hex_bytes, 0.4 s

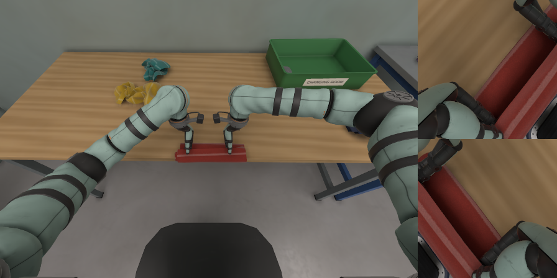R 71 499 279, 0 72 -69, -13 69 71, 0, tips 11 30 106, 14 44 106, 2 43 105. L -74 500 279, 0 72 -69, -13 -68 -72, 0, tips 12 -31 106, 16 -44 106, 2 -42 107. Base. Head 0 48. Camera 533, 0 84 55, 100 0 0

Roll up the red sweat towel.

7F68628099838427EFFFF8008008008008008008008008007EE7A880F67183F80EFFF800800800800800800800800800800800800800800
